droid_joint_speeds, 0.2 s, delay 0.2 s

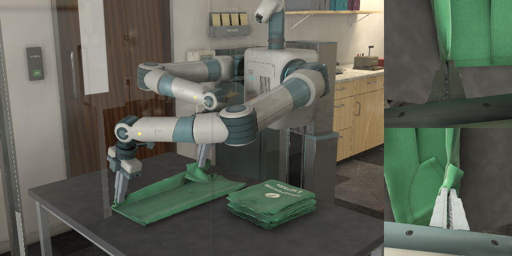R joints 91 -1 -100 115 90 -98 110, 408 36 98, 8 -29 -95, 9 -95 30, 5. L joints 79 25 -86 74 88 -70 -117, 737 90 45, 8 -29 -95, -27 92 -30, 4. Torso joints 665. Base. Camera 1114 1440 610, -42 -88 -23, -90 44 -2

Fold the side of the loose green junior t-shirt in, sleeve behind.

[-0.09, -0.16, -0.09, -0.18, -0.05, -0.02, 0.24, 0.95, -0.06, 0.06, 0.04, 0.02, 0.02, 0.05, -0.07, 1.00, 0.000, 0.000, 0.000, 0.00]
